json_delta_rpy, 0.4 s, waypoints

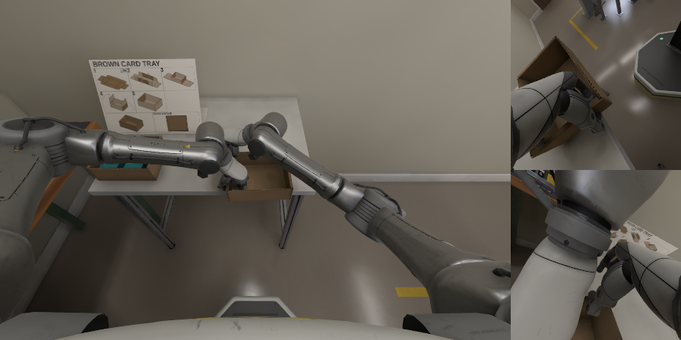R 616 122 97, 4 32 -95, 38 87 31, 27, tips 15 21 122, 17 81 123, 7 47 80, -11 44 71. L 523 94 25, 3 35 -94, 6 94 35, 1, tips 18 -39 121, 20 -62 120, 7 -50 68, -11 -47 61. Base. Head 0 52. Camera 130 1 648, 61 0 -79, 0 -100 0

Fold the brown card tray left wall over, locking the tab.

{"right": {"position": {"x": 1.4, "y": 3.2, "z": -21.9}, "rotation": {"roll": 0.0, "pitch": 0.1, "yaw": 2.0}, "grip": 0.27, "thumb": {"thumb_x": 0.1, "thumb_y": 0.0, "thumb_z": 0.0}, "index": {"index_x": -0.1, "index_y": 0.7, "index_z": 0.6}, "middle": {"middle_x": 0.0, "middle_y": 0.0, "middle_z": 0.1}, "ring": {"ring_x": 0.0, "ring_y": 0.0, "ring_z": 0.1}}, "left": {"position": {"x": -0.3, "y": 0.6, "z": -3.6}, "rotation": {"roll": -0.5, "pitch": 0.2, "yaw": 0.3}, "grip": 0.00, "thumb": {"thumb_x": 4.0, "thumb_y": -22.0, "thumb_z": -10.8}, "index": {"index_x": 1.0, "index_y": 7.1, "index_z": -2.1}, "middle": {"middle_x": -0.1, "middle_y": 1.0, "middle_z": 0.4}, "ring": {"ring_x": 0.2, "ring_y": 0.5, "ring_z": 0.1}}, "base": {"forward": 0.0, "left": 0.1, "turn_left": 0.0}}
